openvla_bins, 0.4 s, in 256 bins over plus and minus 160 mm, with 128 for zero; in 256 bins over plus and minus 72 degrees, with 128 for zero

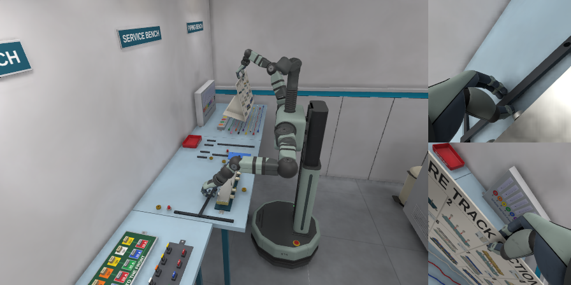R 224 -508 1858, 30 87 40, -92 14 37, 0, tips 13 31 104, 18 41 105, 3 42 105, -11 41 102. L -22 279 1222, 2 88 47, 96 11 -24, 22, tips 13 -21 105, 20 -56 106, 6 -56 105, -8 -34 52. Base. Camera 842, -6 -88 -48

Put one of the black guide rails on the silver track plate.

128 128 128 128 128 128 0 128 128 128 128 128 128 128 128 128 128 128 128 129 130 130 127 133 128 69 128 128 128 128 128 128 127 128 128 128 128 129 128 128 128
